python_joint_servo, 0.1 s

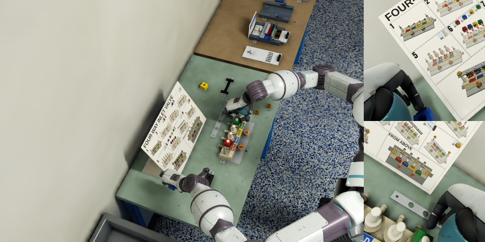R joints 62 44 -44 118 41 -94 50, 655 -184 85, -17 0 -99, 99 -1 -17, 25, tips 24 26 134, 25 90 136, 9 54 87. L joints 115 56 -116 100 42 -36 67, 816 286 82, 18 -2 -98, -97 14 -19, 17, tips 24 -31 134, 26 -82 135, 8 -56 79. Torso joints 504. Base. Camera 334 975 1772, 28 -50 -82, -91 -40 -7
right.servo_j([1.077, 0.770, -0.768, 2.052, 0.717, -1.646, 0.880])
right.gripper.move(0.025)
right.move_thumb(0.024, 0.026, 0.134)
right.move_index(0.025, 0.090, 0.136)
right.move_middle(0.009, 0.054, 0.087)
left.servo_j([2.009, 0.969, -2.028, 1.750, 0.726, -0.637, 1.175])
left.gripper.move(0.017)
left.move_thumb(0.024, -0.031, 0.134)
left.move_index(0.026, -0.082, 0.135)
left.move_middle(0.008, -0.056, 0.079)
torso.move(0.504)
base.move(0.000, 0.000, 0.000)

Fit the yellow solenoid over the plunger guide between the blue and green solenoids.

right.servo_j([1.113, 0.781, -0.764, 2.044, 0.745, -1.649, 0.872])
right.gripper.move(0.027)
right.move_thumb(0.024, 0.025, 0.134)
right.move_index(0.025, 0.092, 0.135)
right.move_middle(0.009, 0.054, 0.092)
left.servo_j([2.031, 0.991, -2.021, 1.893, 0.676, -0.737, 1.252])
left.gripper.move(0.002)
left.move_thumb(0.024, -0.036, 0.132)
left.move_index(0.027, -0.076, 0.134)
left.move_middle(0.009, -0.055, 0.080)
torso.move(0.503)
